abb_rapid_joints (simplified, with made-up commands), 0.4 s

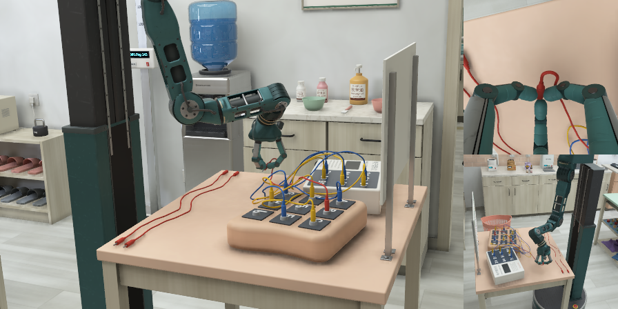R joints -38 6 94 41 -105 88, 286 249 50, -2 -1 -100, 76 -65 -1, 9, tips 0 -14 137, 12 7 136, -10 6 135. Torso joints 795. Base. Camera 912 -1449 552, -39 89 -24, 92 39 -4
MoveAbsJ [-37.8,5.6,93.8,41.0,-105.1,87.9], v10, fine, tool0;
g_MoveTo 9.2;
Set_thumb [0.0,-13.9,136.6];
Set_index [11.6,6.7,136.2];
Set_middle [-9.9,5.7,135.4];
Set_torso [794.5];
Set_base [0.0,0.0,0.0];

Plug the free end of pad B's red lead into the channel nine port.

MoveAbsJ [-38.1,-1.0,100.8,38.3,-88.3,106.5], v80, fine, tool0;
g_MoveTo 0.0;
Set_thumb [0.0,-10.1,134.3];
Set_index [7.9,4.9,133.9];
Set_middle [-7.5,4.1,134.0];
